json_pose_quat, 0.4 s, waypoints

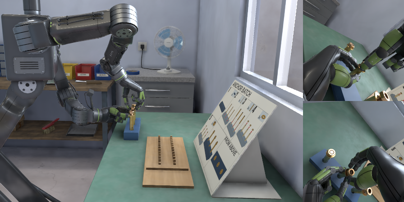R 419 -59 119, -2 -1 -100, 100 3 -2, 19, tips 15 29 124, 24 64 125, 6 63 126, -10 40 66, -22 39 60. L 413 -54 80, 89 -44 -14, -44 -90 0, 12, tips 15 -32 124, 23 -59 125, 6 -59 125, -10 -43 56, -22 -42 51. Base. Camera 186 -1312 441, 24 94 -23, 97 -24 2
{"right": {"position": [0.419, -0.059, 0.119], "rotation": [0.002, -0.696, -0.718, 0.010], "gripper": 0.019, "thumb": [0.015, 0.029, 0.124], "index": [0.024, 0.064, 0.125], "middle": [0.006, 0.063, 0.126], "ring": [-0.010, 0.040, 0.066], "little": [-0.022, 0.039, 0.060]}, "left": {"position": [0.413, -0.054, 0.080], "rotation": [0.147, 0.735, -0.171, 0.640], "gripper": 0.012, "thumb": [0.015, -0.032, 0.124], "index": [0.023, -0.059, 0.125], "middle": [0.006, -0.059, 0.125], "ring": [-0.010, -0.043, 0.056], "little": [-0.022, -0.042, 0.051]}, "base": [0.000, 0.000, 0.000]}

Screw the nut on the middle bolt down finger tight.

{"right": {"rotation": [0.003, -0.698, -0.716, 0.009], "gripper": 0.001, "thumb": [0.016, 0.042, 0.121], "index": [0.023, 0.056, 0.124], "middle": [0.006, 0.055, 0.123], "ring": [-0.010, 0.040, 0.064], "little": [-0.021, 0.040, 0.058]}, "left": {"position": [0.412, -0.054, 0.077], "rotation": [0.148, 0.736, -0.174, 0.638], "gripper": 0.000, "thumb": [0.015, -0.051, 0.118], "index": [0.021, -0.051, 0.123], "middle": [0.005, -0.048, 0.120], "little": [-0.021, -0.041, 0.052]}}
